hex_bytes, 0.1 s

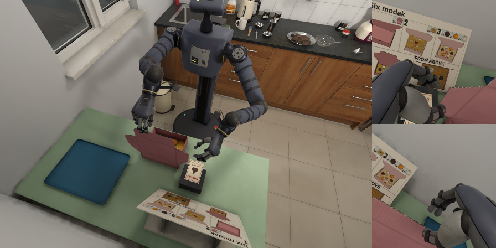R -152 619 431, -8 97 -24, -30 -26 -92, 30, tips 15 25 124, 24 69 125, 6 69 126, -10 40 66, -21 39 59. L 64 746 384, -78 62 -1, -2 -1 100, 30, tips 15 -24 124, 24 -69 125, 6 -69 125, -10 -40 66, -21 -39 60. Base. Camera 970, 1 81 59, 100 -2 0

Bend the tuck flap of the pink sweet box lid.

800800800800800800B0A80080080080080080080080080080080080080080080080C7F680A7EB7FA804AF0800800800800800800800800800800800800800800800800800800
